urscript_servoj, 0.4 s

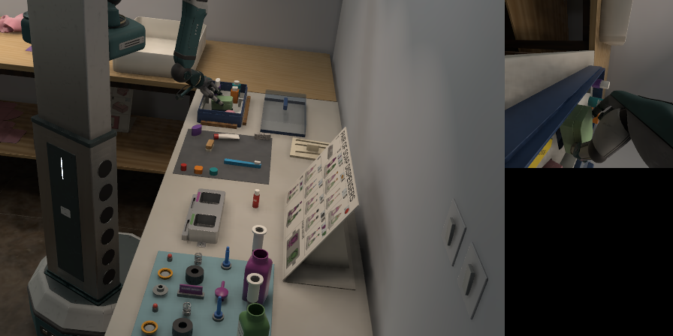R joints 14 80 112 -71 -64, 529 -141 62, 41 -66 -63, 85 53 -1, 32, tips 17 16 124, 15 79 125, 6 45 62. Torso joints 838. Base. Camera -1257 -1331 1026, 75 43 -51, 54 -84 10
servoj([0.2431, 1.4041, 1.9490, -1.2469, -1.1160])
rq_move(171)
set_thumb([0.017, 0.016, 0.124])
set_index([0.015, 0.079, 0.125])
set_middle([0.006, 0.045, 0.062])
set_torso([0.838])
set_base([0.000, 0.000, 0.0000])

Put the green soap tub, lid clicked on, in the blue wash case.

servoj([0.2406, 1.4073, 1.9427, -1.2355, -1.1167])
rq_move(210)
set_thumb([0.017, 0.031, 0.122])
set_index([0.016, 0.065, 0.123])
